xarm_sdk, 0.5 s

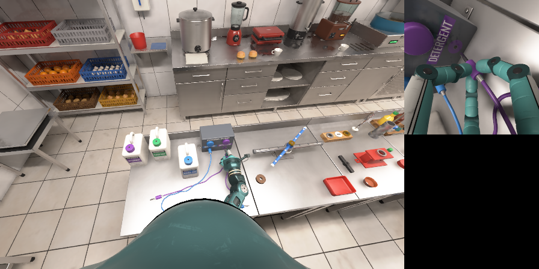R 552 -135 39, 79 8 -61, -60 -10 -79, 10, tips 0 -8 147, 14 8 150, -14 8 150. Base. Camera 105 2 829, 61 1 -79, 2 -100 0
arm.set_servo_cartesian([552.1, -134.7, 38.9, -127.5, -1.7, -82.8])
arm.set_gripper_position(60)
arm.move_thumb(0.0, -8.2, 147.1)
arm.move_index(13.9, 8.0, 150.0)
arm.move_middle(-14.0, 8.1, 150.2)
base.move(0.0, 0.0, 0.0)

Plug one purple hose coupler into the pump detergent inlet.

arm.set_servo_cartesian([554.3, -133.8, 38.9, -127.0, -1.8, -83.3])
arm.set_gripper_position(0)
arm.move_thumb(0.0, -8.2, 146.2)
arm.move_index(-12.1, 0.0, 134.4)
arm.move_middle(12.0, 0.1, 134.2)
base.move(0.1, 0.0, 0.0)
